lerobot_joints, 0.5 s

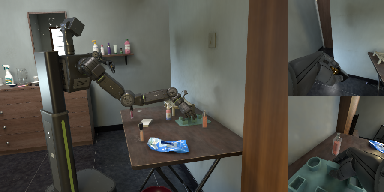R joints 32 23 38 60 -39 -65 96, 482 -685 799, 44 -30 -85, -56 -83 0, 10, tips 13 26 105, 20 49 106, 5 49 106, -8 34 55, -18 33 50. L joints 71 63 -56 97 94 -58 39, 575 236 1073, -3 -61 -79, -100 5 0, 14, tips 13 -24 105, 19 -50 106, 5 -51 106, -9 -36 47, -18 -35 43. Torso joints 692. Base. Camera -659 -1405 1252, 69 69 -22, 70 -71 -6
{"right_j1.pos": 32.1, "right_j2.pos": 22.6, "right_j3.pos": 38.5, "right_j4.pos": 60.0, "right_j5.pos": -39.0, "right_j6.pos": -65.2, "right_j7.pos": 96.3, "right_grip.pos": 13, "right_thumb_x.pos": 12.9, "right_thumb_y.pos": 26.2, "right_thumb_z.pos": 104.8, "right_index_x.pos": 20.1, "right_index_y.pos": 49.0, "right_index_z.pos": 105.7, "right_middle_x.pos": 5.4, "right_middle_y.pos": 48.9, "right_middle_z.pos": 105.6, "right_ring_x.pos": -8.3, "right_ring_y.pos": 33.6, "right_ring_z.pos": 55.3, "right_little_x.pos": -17.6, "right_little_y.pos": 32.8, "right_little_z.pos": 49.8, "left_j1.pos": 71.2, "left_j2.pos": 63.5, "left_j3.pos": -55.6, "left_j4.pos": 97.3, "left_j5.pos": 94.2, "left_j6.pos": -58.0, "left_j7.pos": 39.2, "left_grip.pos": 17, "left_thumb_x.pos": 13.1, "left_thumb_y.pos": -24.1, "left_thumb_z.pos": 104.6, "left_index_x.pos": 19.3, "left_index_y.pos": -50.2, "left_index_z.pos": 105.6, "left_middle_x.pos": 5.2, "left_middle_y.pos": -50.5, "left_middle_z.pos": 106.0, "left_ring_x.pos": -8.7, "left_ring_y.pos": -36.1, "left_ring_z.pos": 47.3, "left_little_x.pos": -18.3, "left_little_y.pos": -35.0, "left_little_z.pos": 43.2, "t1.pos": 692.3, "forward.pos": 0.0, "left.pos": 0.0, "turn_left.pos": 0.0}

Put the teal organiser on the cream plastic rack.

{"right_j1.pos": 35.4, "right_j2.pos": 23.1, "right_j3.pos": 37.5, "right_j4.pos": 69.0, "right_j5.pos": -35.3, "right_j6.pos": -72.5, "right_j7.pos": 85.1, "right_grip.pos": 0, "right_thumb_x.pos": 17.2, "right_thumb_y.pos": 59.7, "right_thumb_z.pos": 88.2, "right_index_x.pos": 17.1, "right_index_y.pos": 32.6, "right_index_z.pos": 98.8, "right_middle_x.pos": 4.4, "right_middle_y.pos": 33.1, "right_middle_z.pos": 96.8, "right_ring_x.pos": -8.3, "right_ring_y.pos": 33.6, "right_ring_z.pos": 52.1, "right_little_x.pos": -17.6, "right_little_y.pos": 32.8, "right_little_z.pos": 47.8, "left_j1.pos": 71.2, "left_j2.pos": 63.5, "left_j3.pos": -55.6, "left_j4.pos": 97.3, "left_j5.pos": 94.2, "left_j6.pos": -58.0, "left_j7.pos": 39.2, "left_grip.pos": 0, "left_thumb_x.pos": 15.8, "left_thumb_y.pos": -43.8, "left_thumb_z.pos": 97.7, "left_index_x.pos": 17.6, "left_index_y.pos": -38.6, "left_index_z.pos": 101.3, "left_middle_x.pos": 4.7, "left_middle_y.pos": -42.3, "left_middle_z.pos": 102.6, "left_ring_x.pos": -9.0, "left_ring_y.pos": -35.6, "left_ring_z.pos": 47.0, "left_little_x.pos": -17.8, "left_little_y.pos": -34.2, "left_little_z.pos": 43.7, "t1.pos": 692.4, "forward.pos": 0.0, "left.pos": 0.0, "turn_left.pos": 0.0}
